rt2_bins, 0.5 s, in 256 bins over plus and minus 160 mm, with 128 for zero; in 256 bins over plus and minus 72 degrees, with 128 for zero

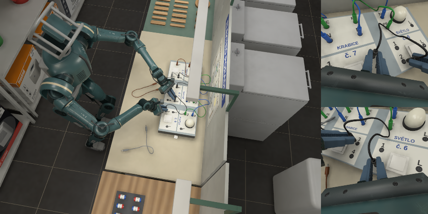R 642 -48 83, 61 35 -71, 51 -86 1, 11. L 687 52 82, 63 -37 -68, -50 -87 0, 11. Base. Camera 697 -827 1572, -5 47 -88, 99 17 3

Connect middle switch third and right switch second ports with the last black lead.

0 128 128 120 128 128 128 255 129 128 119 128 128 128 255 128 128 128
